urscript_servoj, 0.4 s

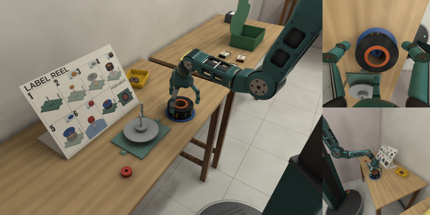R joints -25 7 85 -13 -54 -159, 456 155 65, 0 0 -100, -99 -15 0, 133, tips 0 -76 152, 65 37 152, -65 37 153. Torso joints 821. Base. Camera -298 531 687, 73 -28 -62, -35 -94 1
servoj([-0.4425, 0.1211, 1.4895, -0.2333, -0.9488, -2.7799])
rq_move(25)
set_thumb([0.000, -0.076, 0.152])
set_index([0.065, 0.037, 0.152])
set_middle([-0.065, 0.037, 0.153])
set_torso([0.821])
set_base([0.000, 0.000, 0.0000])

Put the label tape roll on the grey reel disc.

servoj([-0.4428, 0.1265, 1.3750, -0.2565, -0.8400, -2.7336])
rq_move(24)
set_index([0.065, 0.038, 0.152])
set_middle([-0.065, 0.038, 0.153])
set_base([0.000, 0.000, 0.0001])
